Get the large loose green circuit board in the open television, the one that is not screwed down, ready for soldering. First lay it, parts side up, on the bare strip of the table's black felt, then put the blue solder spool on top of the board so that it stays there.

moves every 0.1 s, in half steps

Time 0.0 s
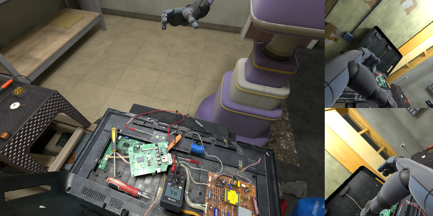C554 R517564382501501400400494499082t517489604i526592607m507592607e573538482 L638562329406503533533491594083t517511604i526408607m507408607e748538370

R502498501 L500498503
R502502501 L500502503
R502512501e497512500 L502512501e501510493
R499524502e497524500 L500524500e504522490
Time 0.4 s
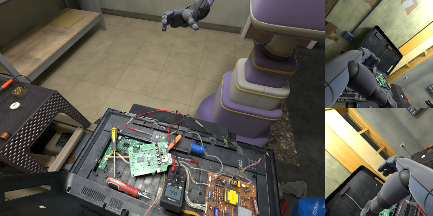C554 R517566382501501400400494499082t517489604i526592607m507592607e573539482 L639565329406503533533491594083t517511604i526408607m507408607e748539370

R499536502e497534500 L500536500e504534490
R500544500e494536498 L499544502e501538490
R502552501e493538496 L500552503e499540492
R500546503500500500500e495536496 L502546501e501540493
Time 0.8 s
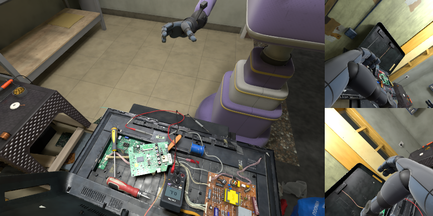C554 R517575382501501400400494499082t517489604i526592607m507592607e572547481 L638574329406503533533491594083t517511604i526408607m507408607e748547367

R500540503e497536497 L502540501e502540494
R502538501e498534499 L502538501e502540494
R502540501e497534497 L500540503e502540494
R500540503e497534497 L500540503e502540494
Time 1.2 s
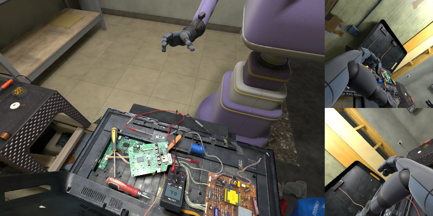C554 R517586382501501400400494499082t517489604i526592607m507592607e571554481 L638584329406503533533491594083t517511604i526408607m507408607e749555366

R500540503e497534497 L500540503e502540494
R500538500e497534497 L502538501e502538494
R502540501e495534496 L502538501e501538493
R500536503e497532497 L499536502e502538494
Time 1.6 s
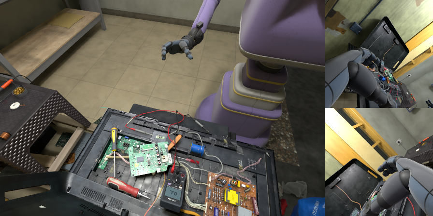C554 R517595382501501400400494499082t517489604i526592607m507592607e570562480 L639593329406503533533491594083t517511604i526408607m507408607e749564365

R500538503e497532497 L499536502e501538493
R500538500e495532496 L502536501e502538494
R502536501e497532497 L502534501e504536493
R500524503e500528500 L500526503e507534492
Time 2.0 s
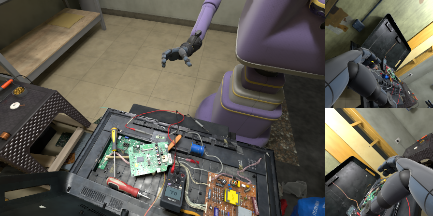C554 R517603382501501400400494499082t517489604i526592607m507592607e569568480 L638601329406503533533491594083t517511604i526408607m507408607e750572364

R500512503e500518500 L500514503e505522494
Le503508497
hold
hold
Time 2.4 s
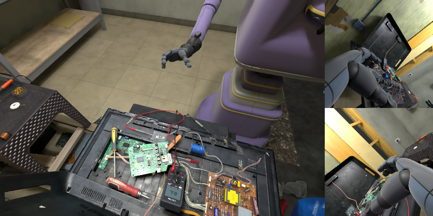C554 R517604382501501400400494499082t517489604i526592607m507592607e570570480 L639602329406503533533491594083t517511604i526408607m507408607e751575363

hold
hold
Re505504497
Re523512491
Re535516488
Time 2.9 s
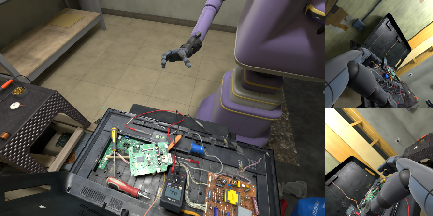C554 R517604382501501400400494499082t517489604i526592607m507592607e572571479 L638602329406503533533491594083t517511604i526408607m507408607e750575363

Re535516488
Re533516486
Re532516485
Re529514485
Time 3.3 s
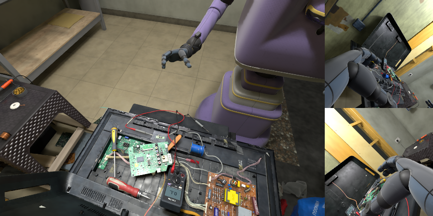C554 R517604382501501400400494499082t517489604i526592607m507592607e579575476 L638602329406503533533491594083t517511604i526408607m507408607e750575363

R500498500t500505501i500494500m500494500e526512485
R495502485507500501500t500511501i500488500m500488500e513516482
R489506467519500503500i500488500m500488500
R485506447527500505500t500513500i500488500m500488500
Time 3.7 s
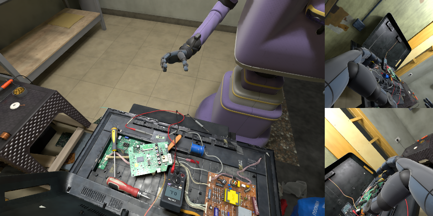C554 R516605378501507400400493498068t517498606i526582607m507582607e582578473 L639602329406503533533491594083t517511604i526408607m507408607e750575363

R483508435533500505500t500512500i500488500m500488500
R482510429537500506500t500513500i500488500m500488500
R481510428539500507500t500513500i500488500m500488500
R479510426537500506500t500512500i500488500m500488500
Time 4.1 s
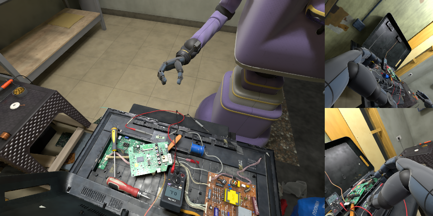C554 R511609361501536407401489495037t517514606i526567607m507567607e579586463 L638602329406503533533491594083t517511604i526408607m507408607e750575363

R478510425537500506500t500509499i500494498m500497499e465540433
R480510425539500507500t500501500i500496500m500496500e459536428
R480510425539500507500t500502500i500498500m500498500e448530426
R480510425537500506500t501508498i500492498m500496499e431522427
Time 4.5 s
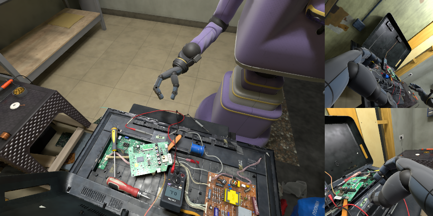C554 R507612344499561421401486491026t517519605i526561606m507561606e570594448 L639602329406503533533491594083t517511604i526408607m507408607e750575363

R478512425537502506500t502524493i500483494m500490497e426514423
R478512425539502504500t500504499i500496499m500498499
R480510425539500504500t499493502i500504502m500504502
R482510423537500506500t499487504
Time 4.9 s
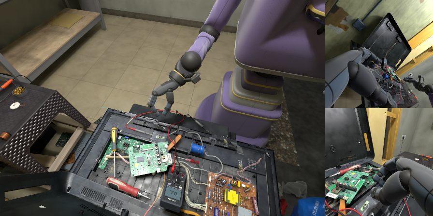C554 R502616328496581441402486487016t517526604i526557606m507557606e556597429 L638602329406503533533491594083t517511604i526408607m507408607e750575363

R480512425537500506500
R482512426537500506500
R482510432534500506500
R485506444527500505500
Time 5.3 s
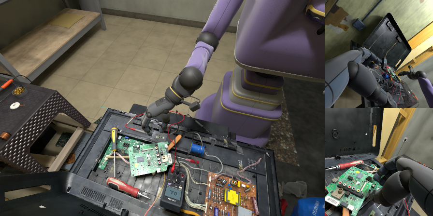C554 R499619314493592462402486484024t517521606i526560607m507560607e550594406 L638602329406503533533491594083t517511604i526408607m507408607e750575363

R490502462519500503500
R496500480510500501500
hold
hold
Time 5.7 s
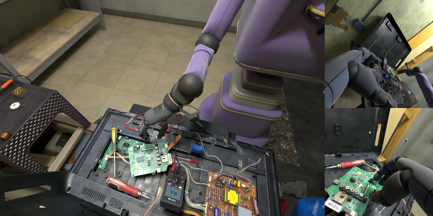C554 R497620309492595471403486482024t517520606i526560607m507560607e548592398 L638602329406503533533491594083t517511604i526408607m507408607e750575363

hold
hold
hold
R502496501
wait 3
R508502491
R514512481
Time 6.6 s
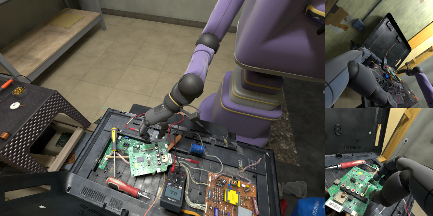C554 R498620308492595470403486482024t517520606i526560607m507560607e548592398 L638602329406503533533491594083t517511604i526408607m507408607e750575363

R517526478e503496479
R512538484501500498500
R504538493
R501534498
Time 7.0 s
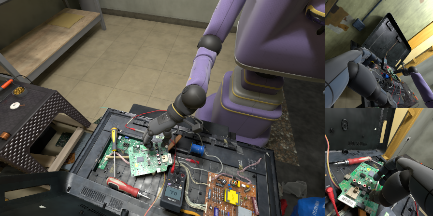C554 R500628304493595471402487482024t517520606i526560607m507560607e549591394 L638602329406503533533491594083t517511604i526408607m507408607e750575363

R502528501
R502520501
R500510503
R500502503
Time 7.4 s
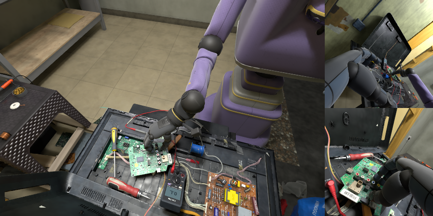C554 R500632304492595471403487482024t517521606i526560607m507560607e550591394 L639602329406503533533491594083t517511604i526408607m507408607e751575363

hold
hold
Rt500506500i500494500m500494500
hold
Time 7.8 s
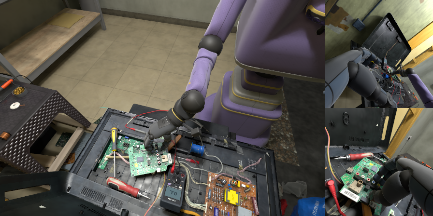C554 R500632304493595471402487482019t517523606i526558607m507558607e550591394 L639602329406503533533491594083t517511604i526408607m507408607e751575363

Rt500506500i500494500m500494500
Rt500505500i500494500m500494500
Rt500505500i500494500m500494500
Rt500505500i500499500m500494500
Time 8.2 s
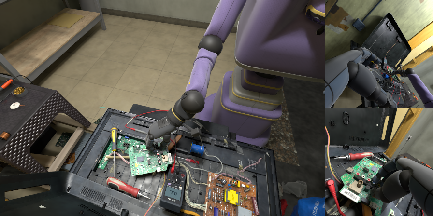C554 R500633304493595471402487482007t517529606i526551607m507551607e550591394 L638602329406503533533491594083t517511604i526408607m507408607e751575363

Rt500505499m500493499
Rt500501499i500498499m500498499
Rt501515494i500488494m500493496
Rt503528486i500479488m500487494
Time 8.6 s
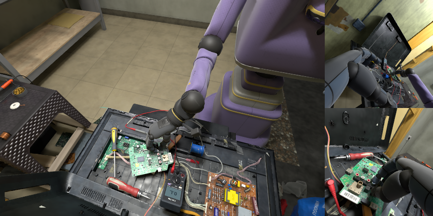C554 R500633304493595471402487482003t517531605i526549606m507549606e550591394 L638602329406503533533491594083t517511604i526408607m507408607e751575363

Rt505536478i500474483m500485492
Rt505535479i500475484
R500490500m500486493
R500478500
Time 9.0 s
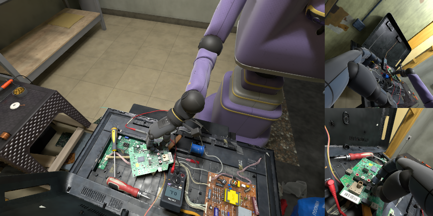C554 R500633304493595471402487482001t517532605i526549606m507549606e550591394 L638602329406503533533491594083t517511604i526408607m507408607e751575363

R500464500
R499456502500498503500
R499458502
R502466501
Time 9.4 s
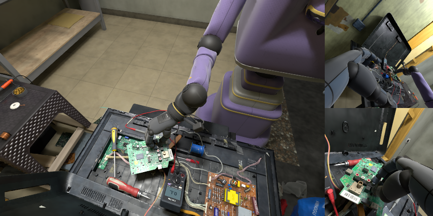C554 R500624304492595471403486481001t517532605i526549606m507549606e549591394 L638602329406503533533491594083t517511604i526408607m507408607e751575363

R502476501
R500486500
R499494502
hold
hold
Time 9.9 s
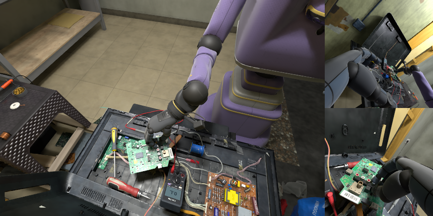C554 R500622304492595471403486481001t517532605i526549606m507549606e549591394 L638602329406503533533491594083t517511604i526408607m507408607e751575363

R494498522500506500500
R486500544500510500500
R478502568500514500500
R471504586499518502500
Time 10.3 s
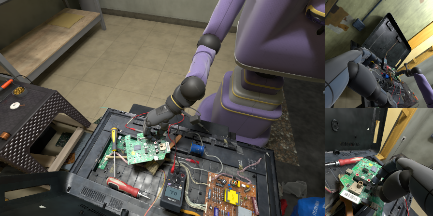C554 R497623312490595472402486488001t517532605i526549606m507549606e550593400 L638602329406503533533491594083t517511604i526408607m507408607e751575363

R467506599499522502500e498514567
R466506603499522502500
R466506603500522500500
R466506603500522500500
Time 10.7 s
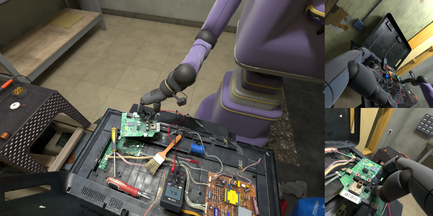C554 R490625334485595473401485504001t517532605i526549606m507549606e550595415 L638602329406503533533491594083t517511604i526408607m507408607e751575363

R466506603500524500500
R466506603500524500500e506500558
R466506603499522502500e506496558
R465510602500522503500e508496555
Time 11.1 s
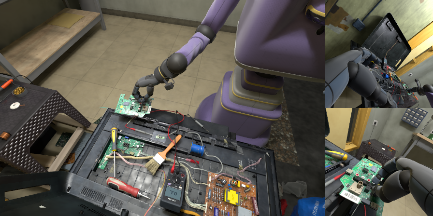C554 R482626356480595476403485521001t517532605i526549606m507549606e552596428 L638602329406503533533491594083t517511604i526408607m507408607e750575363

R471526589500518500500
R477546573500514500500
R485564548
R492570528
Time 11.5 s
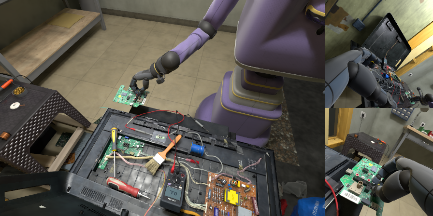C554 R477636372478595478406485530001t517532605i526549606m507549606e555595435 L638602329406503533533491594083t517511604i526408607m507408607e750575363

R497560516500502500500
R496542510
R498520506
hold
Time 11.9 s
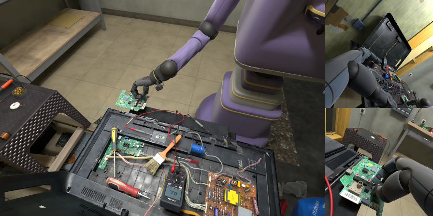C554 R476646374478595478406485531001t517532605i526549606m507549606e556596434 L638602329406503533533491594083t517511604i526408607m507408607e750575363

hold
hold
R501514498e495498496
R504528495502500501500
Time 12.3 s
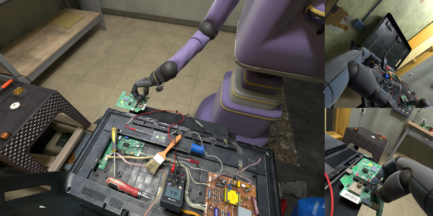C554 R476648374478595479406485531001t517532605i526549606m507549606e556596434 L638602329406503533533491594083t517511604i526408607m507408607e750575363

R515526492
R528518490
R536508489
R542500489e513502506
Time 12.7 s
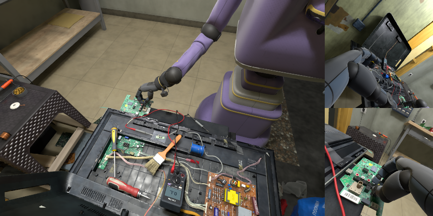C554 R482652372477595479406484531001t517532605i526549606m507549606e559597432 L638602329406503533533491594083t517511604i526408607m507408607e750575363

R545498488e504500514
R540498490e505500510
R538502490e503500505
R532502491e496498507
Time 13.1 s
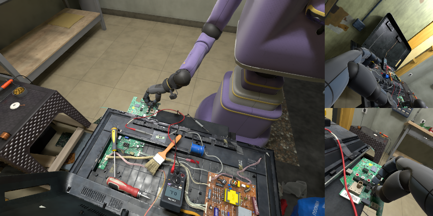C554 R490653369477595479406484531001t517532605i526549606m507549606e560597434 L638602329406503533533491594083t517511604i526408607m507408607e750575363

R517500496e493498505
hold
hold
hold
Rt503518492i500486493m500492496
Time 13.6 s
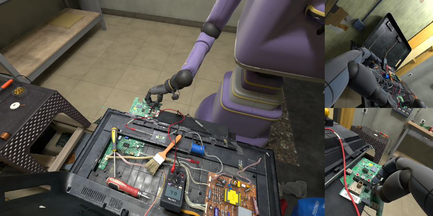C554 R492653369477595479406485531001t517532605i526549606m507549606e559596435 L638602329406503533533491594083t517511604i526408607m507408607e750575363

R502496501t499500500i500501500m500501500
R502494501t500498500i500502500m500502500
R502490501t500496500i500504500m500504500
R499484502t500490500i500510500m500510500
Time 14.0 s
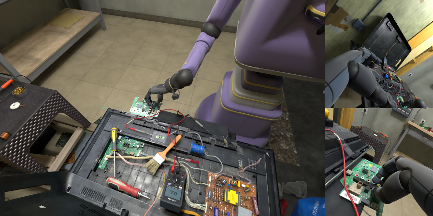C554 R492652369477595479406485531008t517528605i526552607m507552607e560596435 L638602329406503533533491594083t517511604i526408607m507408607e750575363

R499478502t500479500i500520499m500518499
R502466501500498500500t500483501i500516500m500516500
R503454500502496501500
R503442497509490502500t500497500i500503500m500503500
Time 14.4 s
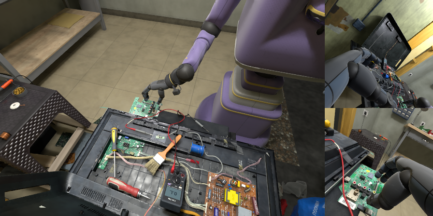C554 R493646369477595479406484530042t517511606i526569606m507569606e559596437 L638602329406503533533491594083t517511604i526408607m507408607e750575363

R507436492516482506500e476490516
R509434489520474507500
R508434488522472508500
R513440482522472508500
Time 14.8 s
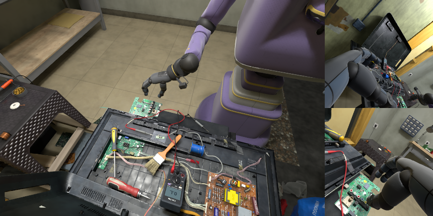C554 R494630366475596490403475508043t517511605i526570606m507570606e554593441 L638602329406503533533491594083t517511604i526408607m507408607e750575363

R518450476522472508500
R525464468522472508500
R527474463522474508500
R534484455522474508500e477498472
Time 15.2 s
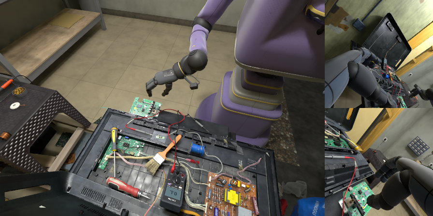C554 R499623359470595500406470483043t517511605i526570606m507570606e549592439 L638602329406503533533491594083t517511604i526408607m507408607e750575363

R538494451520472507500
R540498448520472507500
R540500448522472508500
R542500446522472508500
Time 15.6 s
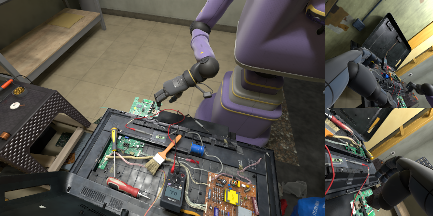C554 R508624348463593509414470459043t517511605i526570606m507570606e545593431 L638602329406503533533491594083t517511604i526408607m507408607e750575363

R540500448522472508500
R542500446520472507500
R540500448520474507500
R540500448522474508500
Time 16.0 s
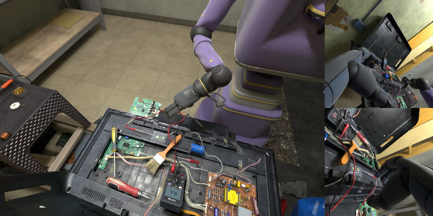C554 R516624336455588515426473438043t517511605i526570606m507570606e545593421 L638602329406503533533491594083t517511604i526408607m507408607e750575363

R540500448522472508500e496498449
R542500449520472507500e496496449
R542500449520472507500
R540500448523472507500
